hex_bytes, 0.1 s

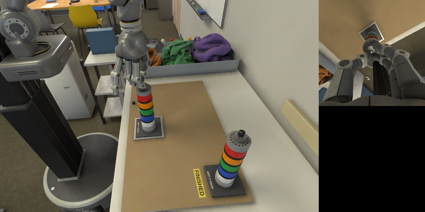R -92 358 547, 0 100 0, -51 0 -86, 0, tips 0 -11 173, 30 11 176, 0 11 177, -30 95 176. Base. Camera 626, -3 67 75, 100 5 0

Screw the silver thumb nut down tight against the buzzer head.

8037F97FF7FF80284AFFF800800800800800800800800800800800800800800800
